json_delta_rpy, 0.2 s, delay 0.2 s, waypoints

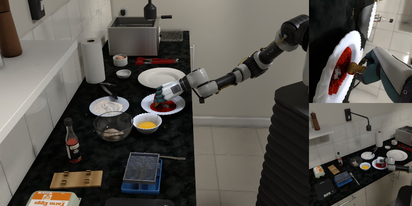R 455 -524 57, 34 -77 -54, 91 40 0, 10, tips 15 30 125, 15 66 126, 6 43 68, -10 41 61, -21 40 55. Base. Camera 1047 695 818, -37 -78 -50, -90 44 -3

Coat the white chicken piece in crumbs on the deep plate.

{"arm": {"position": {"x": -9.5, "y": 20.1, "z": -16.2}, "grip": 0.00, "thumb": {"thumb_x": 0.0, "thumb_y": 3.5, "thumb_z": -1.0}, "index": {"index_x": 0.3, "index_y": -4.4, "index_z": -1.0}, "middle": {"middle_x": 0.0, "middle_y": 0.0, "middle_z": 2.4}, "ring": {"ring_x": 0.0, "ring_y": 0.0, "ring_z": 1.6}, "little": {"little_x": -0.3, "little_y": 0.1, "little_z": 1.1}}, "base": {"forward": 0.1, "left": -0.4, "turn_left": 0.0}}
